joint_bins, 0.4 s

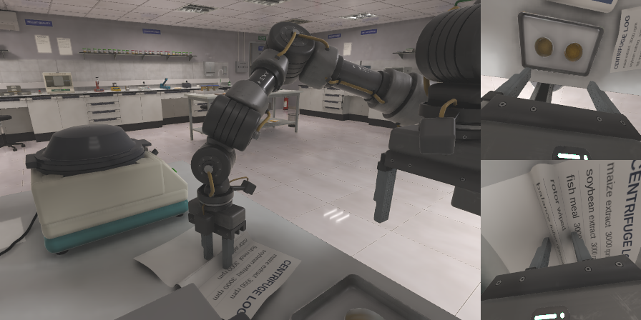R joints -62 147 33 87 -50 25 119, 579 -392 13, 0 0 -100, -38 93 0, 40. L joints 141 -15 -123 90 -39 49 -157, 449 -82 192, 0 0 -100, 0 -100 0, 110. Torso joints 647. Camera 791 44 377, -50 -81 -30, -85 53 -1

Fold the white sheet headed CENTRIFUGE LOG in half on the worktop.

128 128 128 128 128 128 128 59 128 128 128 128 128 128 128 255 128
